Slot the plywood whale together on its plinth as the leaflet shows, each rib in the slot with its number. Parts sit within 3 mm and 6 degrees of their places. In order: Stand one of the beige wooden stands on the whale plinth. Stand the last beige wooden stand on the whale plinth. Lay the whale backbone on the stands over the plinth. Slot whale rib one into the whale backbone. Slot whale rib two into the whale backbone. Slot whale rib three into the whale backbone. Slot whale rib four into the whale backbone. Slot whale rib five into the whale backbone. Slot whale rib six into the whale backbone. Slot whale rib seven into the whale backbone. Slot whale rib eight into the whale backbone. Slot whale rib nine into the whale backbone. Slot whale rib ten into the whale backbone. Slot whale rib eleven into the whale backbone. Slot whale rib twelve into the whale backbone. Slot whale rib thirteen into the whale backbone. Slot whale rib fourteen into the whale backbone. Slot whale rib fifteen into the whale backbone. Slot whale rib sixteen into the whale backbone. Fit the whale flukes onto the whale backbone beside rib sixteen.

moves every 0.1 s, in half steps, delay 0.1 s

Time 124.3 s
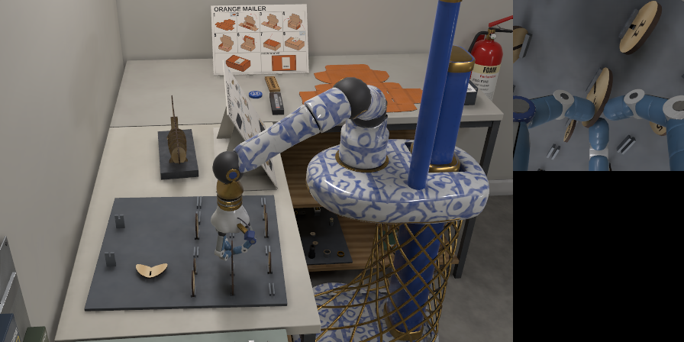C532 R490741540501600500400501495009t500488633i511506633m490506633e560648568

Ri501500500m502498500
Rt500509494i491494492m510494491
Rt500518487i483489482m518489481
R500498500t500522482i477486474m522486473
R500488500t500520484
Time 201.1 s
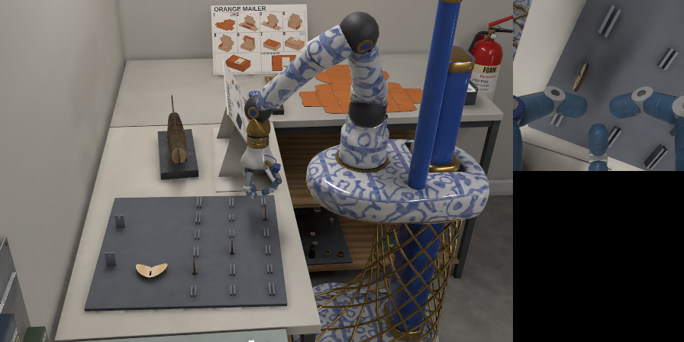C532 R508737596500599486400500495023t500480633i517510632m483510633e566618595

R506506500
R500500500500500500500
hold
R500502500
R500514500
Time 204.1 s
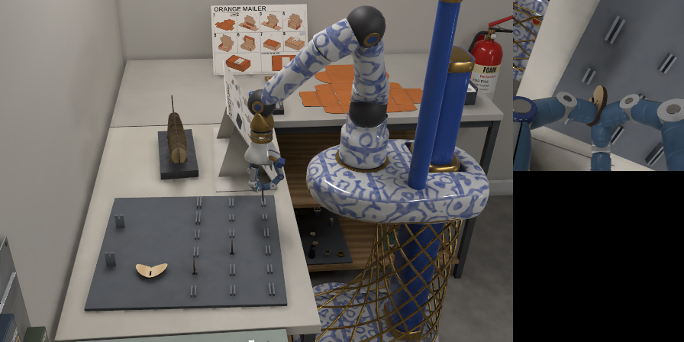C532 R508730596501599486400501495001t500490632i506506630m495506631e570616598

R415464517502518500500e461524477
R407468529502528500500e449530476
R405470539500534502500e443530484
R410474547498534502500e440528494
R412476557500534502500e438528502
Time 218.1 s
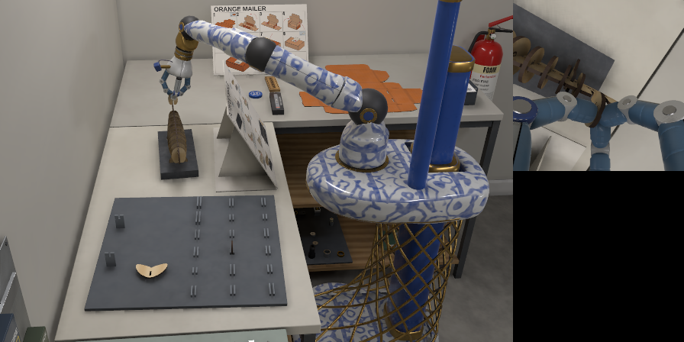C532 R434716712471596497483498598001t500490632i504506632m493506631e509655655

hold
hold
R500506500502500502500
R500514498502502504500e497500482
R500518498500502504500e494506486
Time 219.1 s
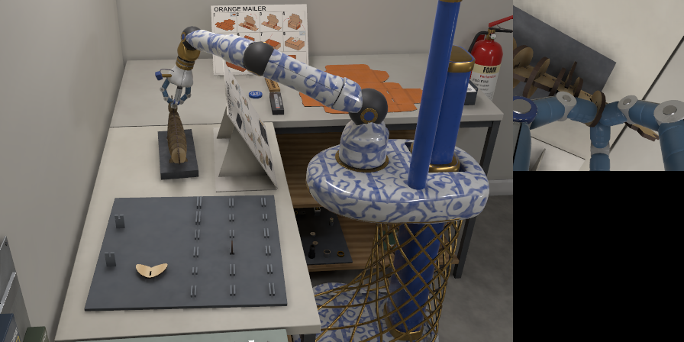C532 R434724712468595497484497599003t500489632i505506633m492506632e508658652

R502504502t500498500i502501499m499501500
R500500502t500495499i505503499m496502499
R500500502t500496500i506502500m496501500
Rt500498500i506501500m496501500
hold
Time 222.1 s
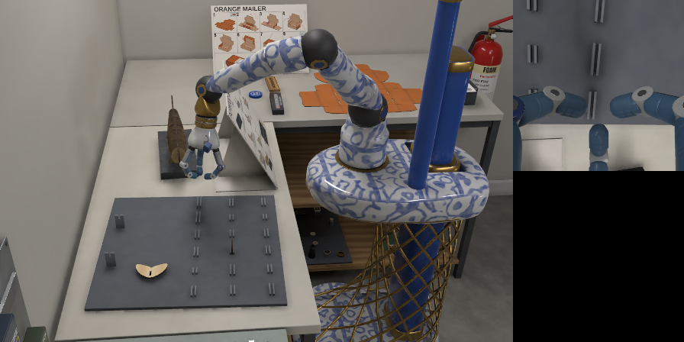C532 R468727601490596474405498532024t500480632i517510632m483510632e542629596

R543520403498470498500e527502473
R543520403498470498500e525506473
R545524404500470498500e523508473
R547526408500472498500e523512471
R547528416500478500500
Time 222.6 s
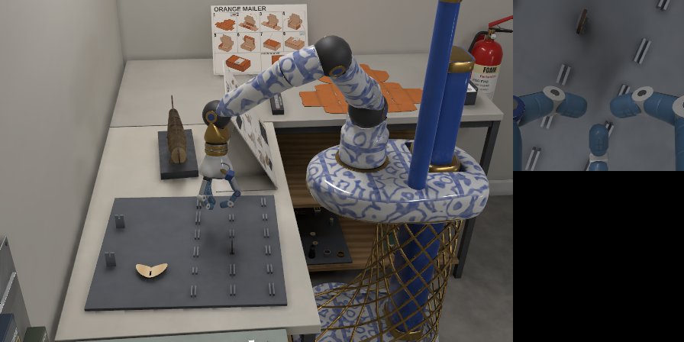C532 R479733577498596473400500506024t500480632i517510632m483510632e550630588

R543530425498486500500
R532532443
R521530463500498500500
R513518480
R504506494
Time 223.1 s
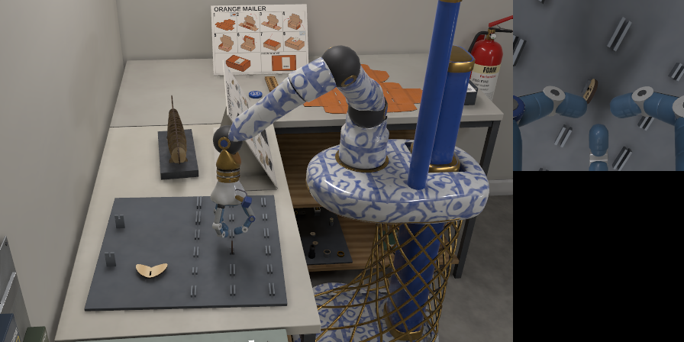C532 R489742558501596473400500494024t500480632i517510632m483510632e554634581

hold
hold
R500512500498500498500
R500526500t500503500i498498500m502498500
R498532500500500498500t500505500i496497500m504497500
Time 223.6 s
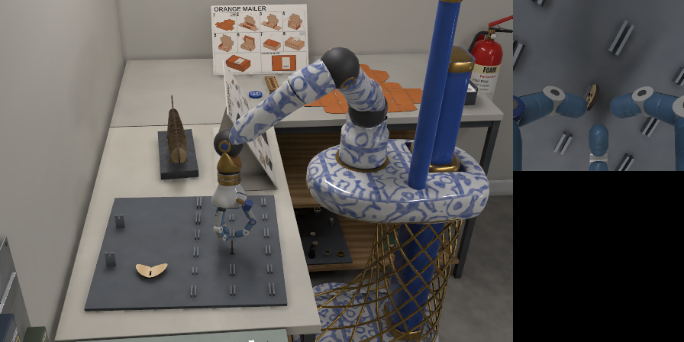C532 R489744558502596472400501495024t500480632i517510632m483510632e554635581

R500528500t500505500e492520488
R502524500t500504500i496498500m504498500
R504518500t500504500i496498500m504498500
Rt500504500i496498500m504498500
Rt500504500i496498500m504498500
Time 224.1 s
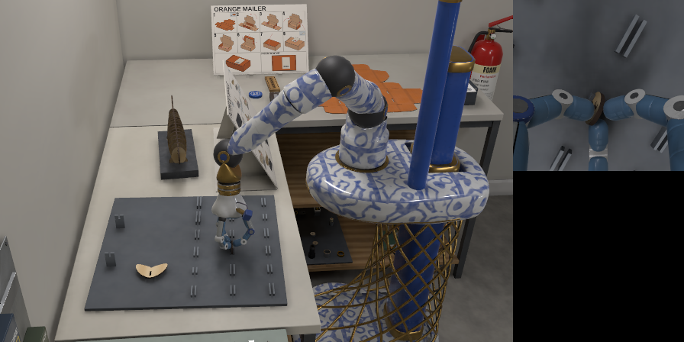C532 R489751558503596473400501494010t500487632i511507633m489507633e551639578

Rt500499500i496497500m502499500
Ri495497500m499500500
Rt500501499i499499499m501499499
Rt500511494i491494491m511493491
Rt500518487i483489481m520488481
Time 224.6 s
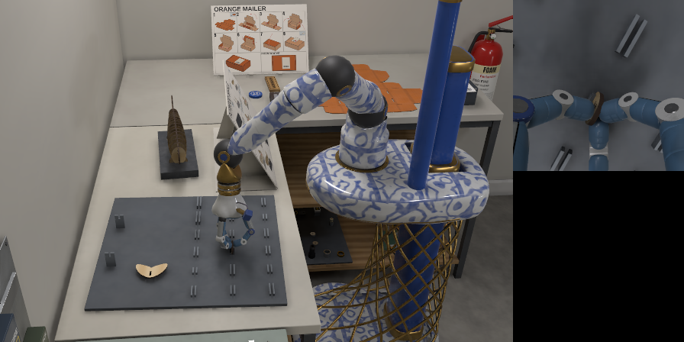C532 R489751558503596473400501495005t500488633i507505633m491506633e551639579

R500488500t500521483i478485474m523485475
R500476500i478485475
R500460500i478485475m522485476
R500450500m522485475
R500446500
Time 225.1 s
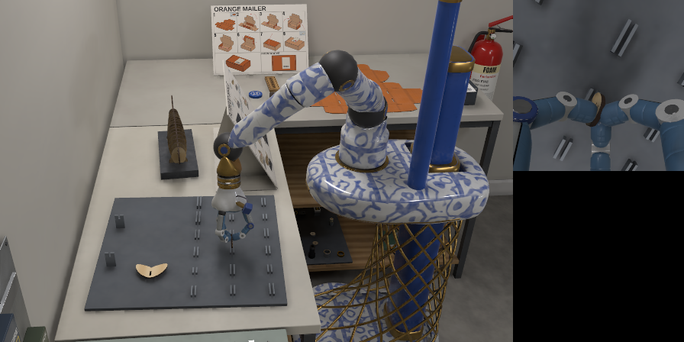C532 R489744558503596472400501495001t500490632i506506631m495506631e553636580

R500448500
R500468500
hold
hold
hold
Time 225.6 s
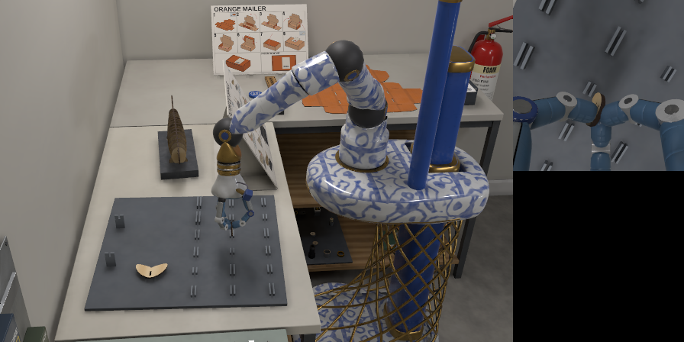C532 R489736558503596473400501495001t500490632i506506631m495506631e556631583

R489482520e500494504
R479464541500502500500e495486516
R468460563500508500500e489482526
R461466581500514500500e481486527
R457472589500520500500
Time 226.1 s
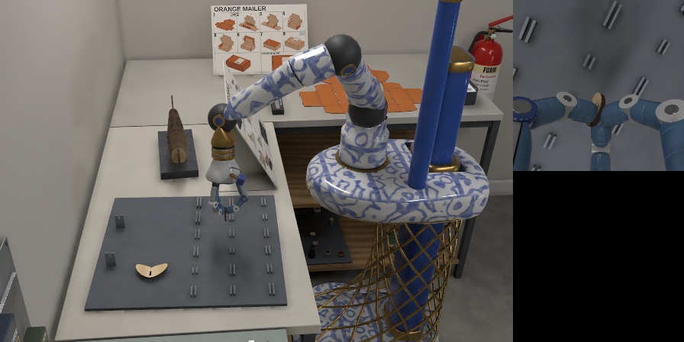C532 R484729568501596472400501499001t500490632i506506631m495506631e555629586

R455474594502526500500
R457478595502530500500
R457478597502530500500e475496523
R459480597500530500500e473500521
R459482595500530502500e471502523
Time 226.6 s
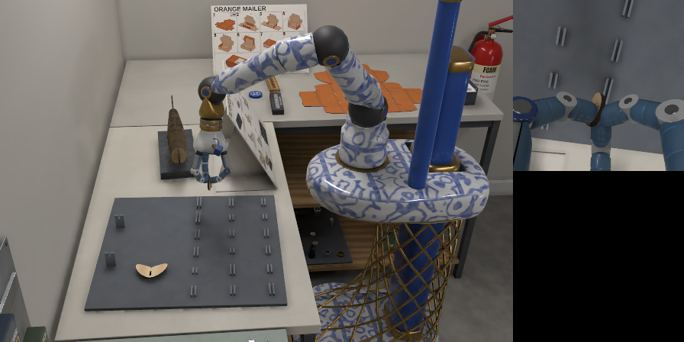C532 R472722594494596473403501524001t500490632i505506631m495506631e548626594

R458482599502530502500e469504525
R460482599502530500500e467506525
R461484597502532500500e465508527
R461486597502530502500e465510529
R462486599500530502500e463514531
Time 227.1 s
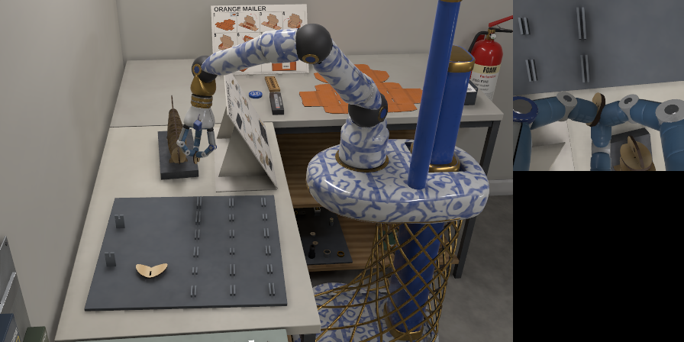C532 R461718621487596477414501551001t500490632i505506631m495506631e539628601

R464486599500530502500e461516533
R464488599502530502500e461516533
R464488601502530502500e459518537
R466490601502530502500e461522541
R466490601500532502500e460524545
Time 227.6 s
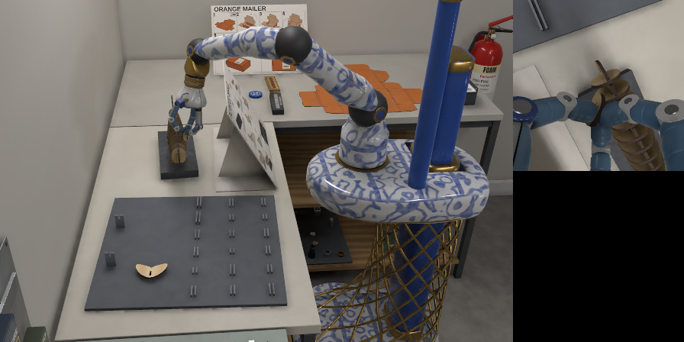C532 R451714649480596482432500573001t500490632i505506631m495506631e528632611

R468492601500532502500e460526549
R470494601502530502500e462526551
R470494601502530502500e466528555
R470494603502530502500e466532561
R470498603502530502500e468534565
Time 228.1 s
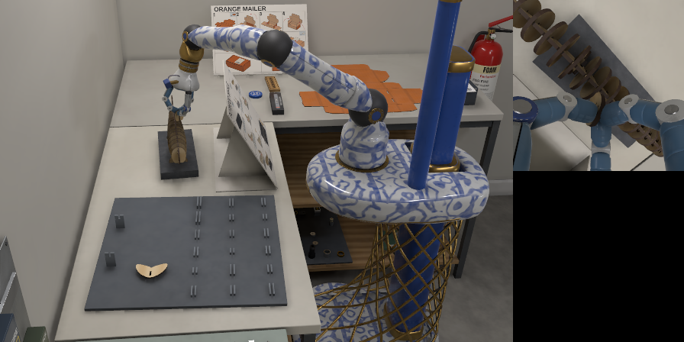C532 R443712677476596489456499590001t500490632i505506631m495506631e517640625

R470500603500530504500e472536569
R472502603500528504500e475540575
R474506601502524502500e481544581
R477512593502516502500e487546586
R479516583500508502500e495548588
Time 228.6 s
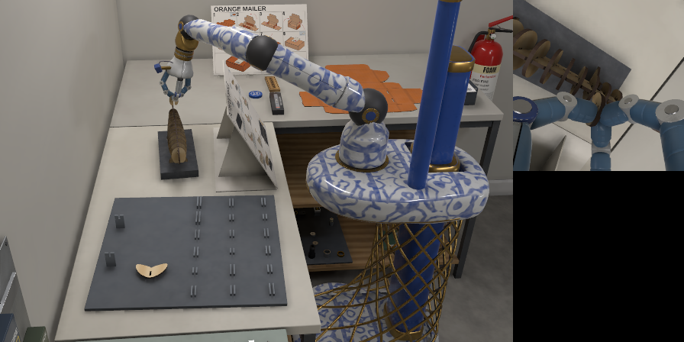C532 R437713702473596495478499597001t500490632i505506631m495506631e510651646

R484522563500504504500e498540568
R489526542
R493518520
R498506506
hold
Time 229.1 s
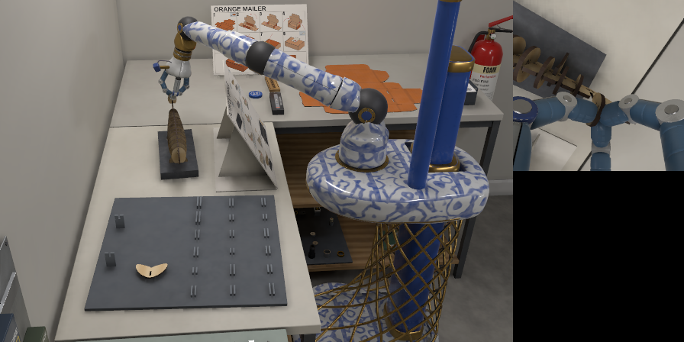C532 R433719718472596496482499598001t500490632i505506631m495506631e509661663

hold
R500508500500500502500
R502516502500502504500
R502520500
R500520498t500516488i482488482m517488482
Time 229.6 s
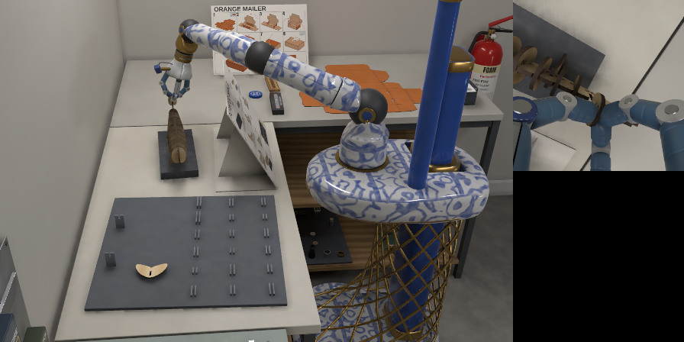C532 R433721718470595496483498598001t500490632i505506631m495506631e509661661

R500522500t500506496i493495495m507495495
R500522500t500499500i500500501m500500501
R500516500t500498500i501501500m499501500
R500510502t500498500i502501500m498501500
Rt500498500i502501499m498501499
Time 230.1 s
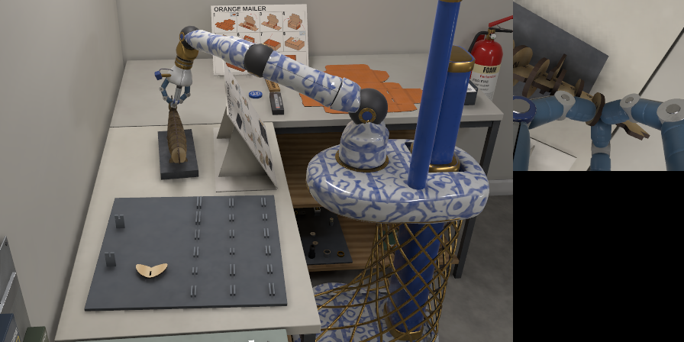C532 R433726718470595496483498598005t500488633i507507633m493507632e508662660

Rt500495499i504502499m496502499
R500500502t500496500i505502500m495501500
Rt500498500i504501501m495501501
Ri503500501
Rm498500501
